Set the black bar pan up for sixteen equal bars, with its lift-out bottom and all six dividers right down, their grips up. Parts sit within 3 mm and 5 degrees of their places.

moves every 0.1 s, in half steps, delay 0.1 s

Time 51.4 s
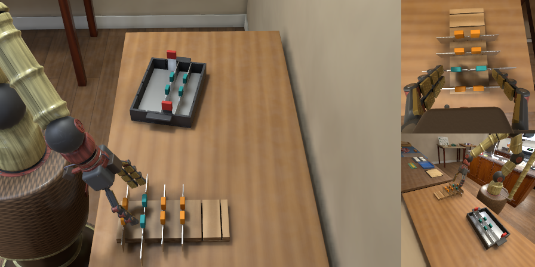C546 R457755438547588501501501400107e367627491

R513524500
R505510503
hold
hold
R498498501500500500470
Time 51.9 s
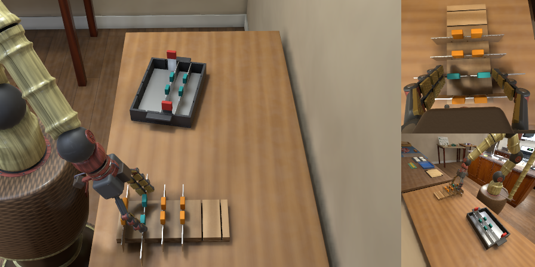C546 R459760439547588501501501400107e370628489

hold
hold
hold
hold
hold
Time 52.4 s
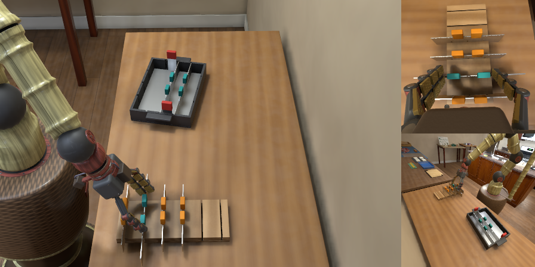C546 R460760438547588501501501400104e370628489

hold
hold
hold
hold
hold
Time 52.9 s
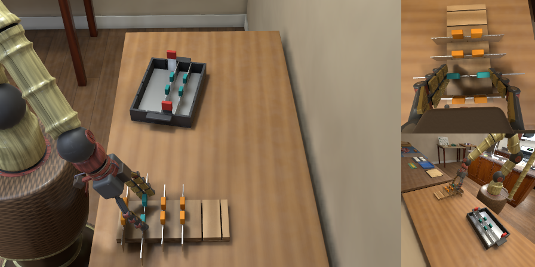C546 R459760438547588501501501400090e370628489

hold
R498480501
R498458501
R498428499
R497406503
